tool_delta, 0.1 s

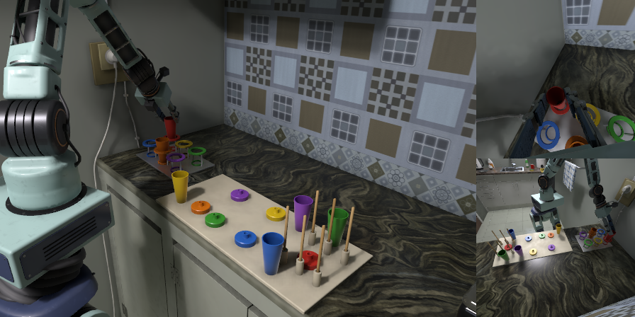R -241 421 1270, 16 72 67, 97 0 -23, 43. Base. Camera 560, 1 42 91, 100 -2 0

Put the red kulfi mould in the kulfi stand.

R483500518500500500497 B500500500
